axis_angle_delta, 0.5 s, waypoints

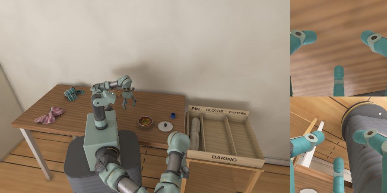R 365 -290 1041, -1 0 -100, -94 35 1, 49, tips 0 -32 146, 28 16 147, -28 16 146. L 208 490 937, 0 -1 -100, 98 -18 0, 73, tips 0 45 147, 38 -22 146, -39 -22 146. Base. Camera 141 -808 1880, 14 82 -55, 98 -18 -2

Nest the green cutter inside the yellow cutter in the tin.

right position: 0.0 0.0 0.0; thumb: 0.0 0.0 0.0; index: 0.0 0.0 0.0; middle: 0.0 0.0 0.0
left position: -11.5 18.0 0.0; rotation: 0.93 0.36 -0.02 0.6; thumb: 0.0 0.0 0.0; index: 0.0 0.0 0.0; middle: 0.0 0.0 0.0
base: 0.0 0.0 0.0
